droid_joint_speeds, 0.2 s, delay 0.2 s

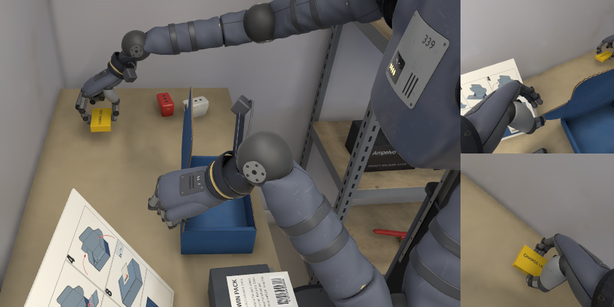R joints 53 34 -54 47 61 -42 -3, 706 -351 69, 0 0 -100, 99 14 0, 46, tips 15 16 124, 24 76 125, 6 76 125, -10 41 57, -21 41 52. L joints 13 14 -19 127 18 -91 41, 475 94 205, 2 -38 -92, -100 -6 0, 22, tips 15 -28 124, 24 -65 125, 6 -66 126, -10 -40 66, -21 -39 60. Torso joints 792. Base. Camera 457 594 723, -9 -78 -63, -100 4 8

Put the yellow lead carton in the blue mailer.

[-0.50, 0.69, 0.11, 1.09, 0.33, -0.03, -0.27, 0.68, 0.000, 0.000, 0.000, 0.000, 0.000, 0.000, 0.000, 0.000, 0.000, 0.000, 0.000, 0.000, 0.000, 0.000, 0.000, 0.00, 0.00, 0.01, -0.02, 0.02, 0.01, -0.01, 0.77, 0.000, 0.000, 0.000, 0.000, 0.000, 0.000, 0.000, 0.000, 0.000, 0.000, 0.000, 0.000, 0.000, 0.000, 0.000, 0.000, 0.000, 0.000, 0.00]
